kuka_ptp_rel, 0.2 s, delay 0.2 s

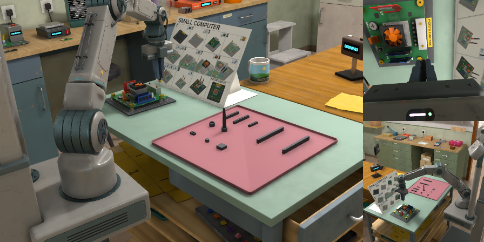R joints -45 41 -9 72 6 68 -55, 529 395 108, 1 -1 -100, 100 2 1, 10. Torso joints 413. Base. Camera -265 -983 626, 49 77 -41, 83 -56 -6

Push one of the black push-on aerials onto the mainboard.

PTP_REL {A1 -0.07, A2 0.41, A3 0.08, A4 -0.48, A5 -0.02, A6 0.07, A7 0.19}
GRIP(0.1)
